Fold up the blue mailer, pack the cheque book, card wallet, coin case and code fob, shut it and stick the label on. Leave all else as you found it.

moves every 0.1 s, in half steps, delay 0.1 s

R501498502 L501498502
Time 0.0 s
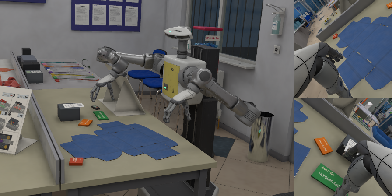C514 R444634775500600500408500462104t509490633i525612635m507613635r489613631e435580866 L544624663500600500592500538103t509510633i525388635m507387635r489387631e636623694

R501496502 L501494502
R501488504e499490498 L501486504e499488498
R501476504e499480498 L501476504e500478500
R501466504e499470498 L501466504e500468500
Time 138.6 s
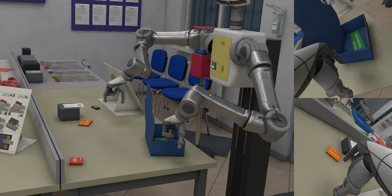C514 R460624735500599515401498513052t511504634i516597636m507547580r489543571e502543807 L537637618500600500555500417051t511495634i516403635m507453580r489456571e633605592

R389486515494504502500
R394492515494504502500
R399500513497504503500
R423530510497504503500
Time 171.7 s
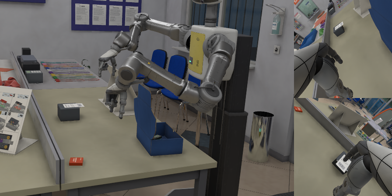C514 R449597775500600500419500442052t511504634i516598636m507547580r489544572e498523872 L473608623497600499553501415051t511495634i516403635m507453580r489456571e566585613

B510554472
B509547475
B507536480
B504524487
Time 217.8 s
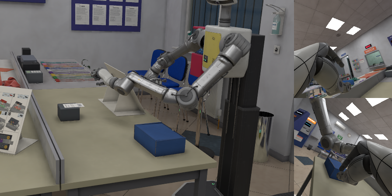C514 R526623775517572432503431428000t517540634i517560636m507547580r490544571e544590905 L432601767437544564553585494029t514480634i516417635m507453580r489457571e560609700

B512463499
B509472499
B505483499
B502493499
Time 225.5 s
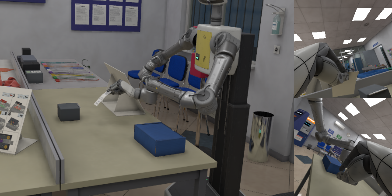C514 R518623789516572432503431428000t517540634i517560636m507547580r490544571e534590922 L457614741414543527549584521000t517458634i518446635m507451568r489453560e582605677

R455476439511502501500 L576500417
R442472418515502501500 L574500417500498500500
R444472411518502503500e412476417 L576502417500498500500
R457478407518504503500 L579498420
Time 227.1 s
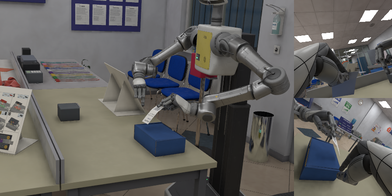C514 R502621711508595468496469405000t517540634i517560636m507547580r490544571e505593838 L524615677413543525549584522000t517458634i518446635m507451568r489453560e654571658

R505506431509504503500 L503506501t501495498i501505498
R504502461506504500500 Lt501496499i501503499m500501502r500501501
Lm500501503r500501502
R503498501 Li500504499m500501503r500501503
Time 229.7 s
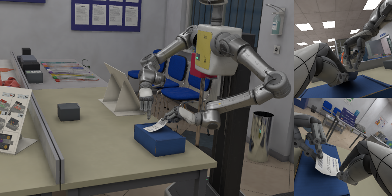C514 R511630682505597476494477403000t517540634i517560636m507547580r490544571e512583807 L530632679420554525559574531000t517458634i518445636m507452571r489455564e657575661

R528526468e524482457 L503510503506500487500t501496499i501504499
R523528480e520490464
R515526489e515492476
R508522499e510494484
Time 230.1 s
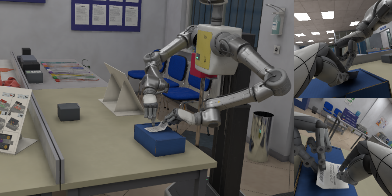C514 R516636675506597476495476403000t517540634i517560636m507547580r490544571e516578799 L531635679425560527566567534000t517458634i518445636m507452572r489455564e656573659

R506516504e505496490
R504516505e506498492 Lt501494498i500505499
R503516503e508500491
Rt499496502e508502491 Lt502493497i501505498m500500499
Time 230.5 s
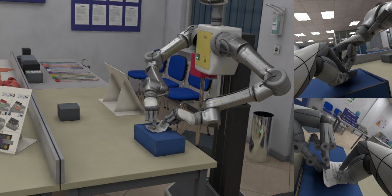C514 R517639674506597475495475403000t518544633i517560636m507547580r490544571e517577797 L531635679425560527566567534000t517459634i518445635m507452572r489455564e656573659

Rt499495502 Lt502491497i501506498r500500499
R502514499t499493503 Li501508498m500500497r500499498
Rt498491503 Lt502489496i501509497
R503514501t498491503 Lt502488496i502510496m500499497r500499498
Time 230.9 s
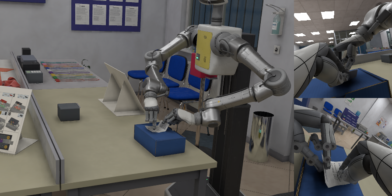C514 R517639674507597475494476403000t518546633i517561636m507547580r490544571e516576797 L531635679425560527566567534000t517458634i518445635m507452571r489454563e656573659

Rt498490503 Lt501492497i501505498m500500499r500500499
Rt498489503 L503494501t500498499i500499500m500500501r500501501
Rt498488503 Lt500499500i499498501
Rt498487503 Lt500499500i499496501m500500502
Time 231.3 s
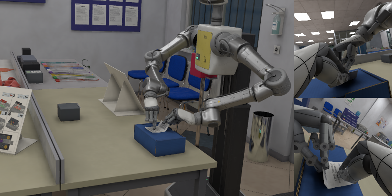C514 R517639674507597475494476403000t518545633i517561636m507547580r490544571e516576797 L531635679425560527566567534000t517461634i519448635m507452569r489454561e656573659

Rt497486503 L505496503t500499499
L513496506t500499499i499496501
Rt497485503 L518494509t500501499i499492501
R501516504501502502500t497485503 L522494510t500504498i498485501m500501504r500501504
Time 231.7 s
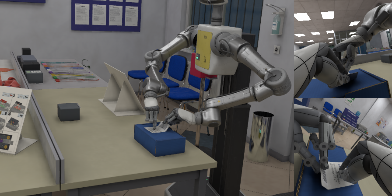C514 R518639674507597475495476403000t518544634i517560636m507547580r490544571e516576797 L532635680425560527566567534000t516465635i518448635m507452571r489455562e656572659

Rt497485503 L525492513t499507498i497480502m500501506r500501506
Rt497485503 L525494513t499508498i499486499m500501507r500501506
Rt497484503 L523494514t499506498m500500505r500501505
L521494512i500498499
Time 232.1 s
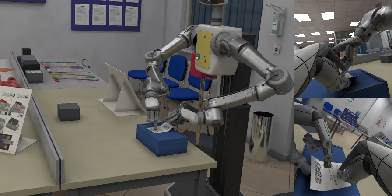C514 R519639674507597475494476403000t517543634i517560636m507547580r490544571e517577797 L535635681424560527565568534015t515473634i516430636m507453576r489456568e659571660

Rt497484503 L518494509m500500502
Lr500500501
Rt497484503 L510496505
Lt500498501
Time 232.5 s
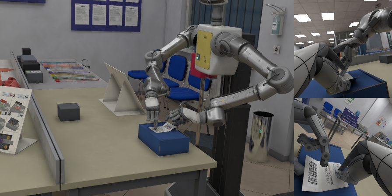C514 R519639674507597475494476403000t517542634i517560636m507547580r490544571e517576797 L537634683424560527565568534019t514476633i516429635m507453579r489457571e660570661

Rt497483503 Lt501496501
Lt501495501
Lt501496501
Rt497482504 L497502499
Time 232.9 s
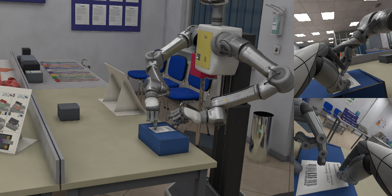C514 R518639674506597475494476403000t517542634i517560636m507547580r490544571e517576797 L539634683425560527566567534017t515474634i516428635m507453580r489456571e660569660

L496502499
hold
R493518504t497481503
hold
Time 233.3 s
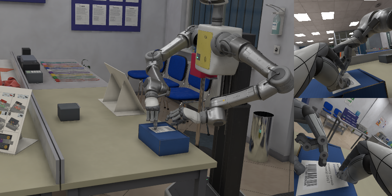C514 R518638674507597475494476403000t517542634i517560636m507547580r490544571e517576797 L538634683425560527566567534014t515471634i516428635m507453580r489456571e660570660

hold
L508494504
L520488508
R504518511e501510504 L543478509
R520518517e497512511 L563470507
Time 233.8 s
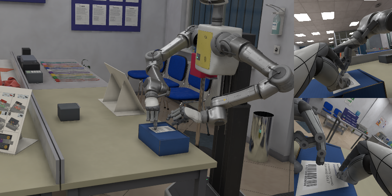C514 R518638674507597475494476403000t517542634i517560636m507547580r490544571e517576796 L540633684425560527566567534014t515471634i516428635m507453580r489456571e661568660

R534516521e496514514 L576464507e528418497
R543514522t496479503e498516513 L582462507
R543514522500502500500e500520515 L576468507
R543512522t496479503e502520512 L561474506
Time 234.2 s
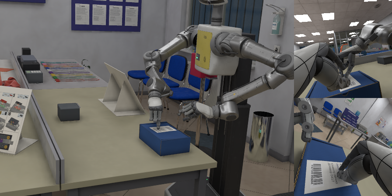C514 R523639677506597475494476403000t517543634i517560636m507547580r490544571e514577800 L555626684425561527566567534014t515471634i516428635m507453580r489456571e667551660

R543512522e499514511 L537484503
R542514520e502516508 L513492502
R540514521502502499500e503516510
R540514521t497484504e502510506
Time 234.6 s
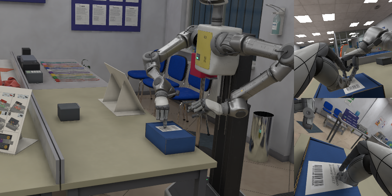C514 R532639680505597475493475403000t517540634i517560636m507547580r490544571e513579803 L564623685425560527566567534014t515471634i516428635m507453580r489456571e668542660

R518512509e501500497
R486512496e503492491
R464514486t497485503e506488486
R450516482t498487502e507488483
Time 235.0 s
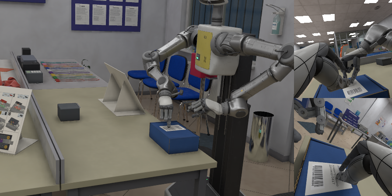C514 R535638682506597476492476403000t516538635i517560636m507547580r490544571e512577802 L564622685425560527566567534014t515471634i516428635m507453580r489456571e669542660

R444518482t498489501e508488485
R442518483499502503500t498491501e509490482
R441518481t498492501e514496479
R446516482e516498478
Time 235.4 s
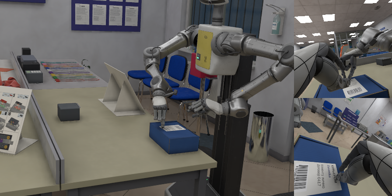C514 R526638678506597476492477403000t516537635i517560636m507547580r490544571e513571798 L564622685425560527566567534014t515471634i516428635m507453580r489456571e669543660

R453518484t499494501
R462518485t499494501
R478516490
hold
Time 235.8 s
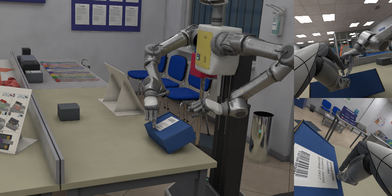C514 R516638674506597476492477403000t517540634i517560636m507547580r490544571e514566794 L564623685425560527566567534014t515471634i516428635m507453580r489456571e668543660

Rt499494502
Rt499495502 L503498503
Rt499496501
Rt499496501
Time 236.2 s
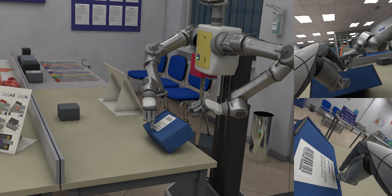C514 R515638673505597476492476403000t516538635i517560636m507547580r490544571e515566793 L564622685425560527566567534014t515471634i516428635m507453580r489456571e669542660

Rt499497501
Rt499497501 L503498501
R507510502
Rt499497500
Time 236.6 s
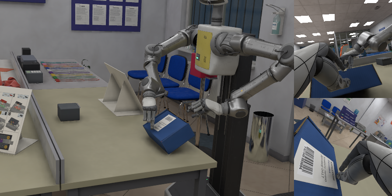C514 R515638673505597476492476403000t517539635i517560636m507547580r490544571e515566793 L564623685425560527566567534014t515471634i516428635m507453580r489456571e669542660

L503500501
Rt500497500
hold
hold
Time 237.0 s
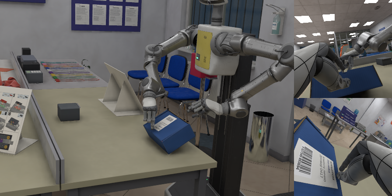C514 R515639673505597476492476403000t517540634i517560636m507547580r490544571e515567793 L564623685425560527566567534014t515471634i516428635m507453580r489456571e669542660

R512506505t499497501
R519504507
R524502509t499497501
R526502510
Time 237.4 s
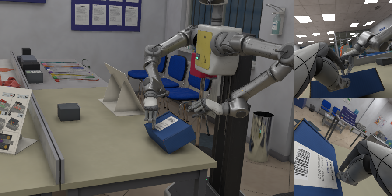C514 R517638674505597476492476403000t517541634i517560636m507547580r490544571e514568794 L564623685425560527566567534014t515471634i516428635m507453580r489456571e669542660

R526504510
R525504511t499497501
R525504513
R523504512
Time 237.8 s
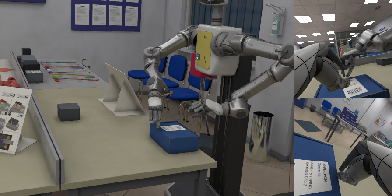C514 R522638676505597476492476403000t517542634i517560636m507547580r490544571e514571797 L564623685425560527566567534014t515471634i516428635m507453580r489456571e669542660

R522502510
R518502509t499496502
R511502507
hold
